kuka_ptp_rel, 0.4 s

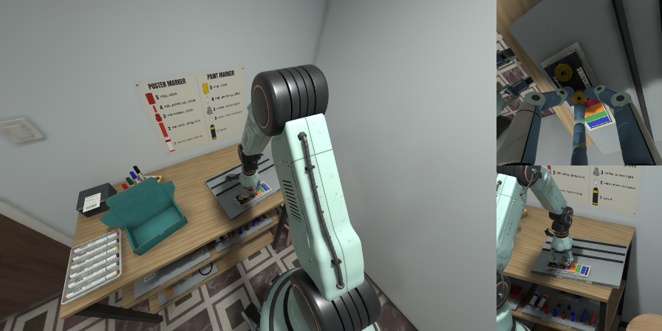R joints 19 27 115 5 31 39, 403 -142 60, -1 0 -100, 48 -88 0, 20, tips 0 -18 146, 15 9 146, -15 10 145. Torso joints 279. Base. Camera 36 159 713, 55 -45 -70, -63 -78 0

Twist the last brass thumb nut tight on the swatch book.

PTP_REL {A1 -0.03, A2 -0.01, A3 0.08, A4 -0.24, A5 -0.23, A6 49.89}
GRIP(5.1)
SET_middle({middle_x -0.7, middle_y -1.2, middle_z 0.4})
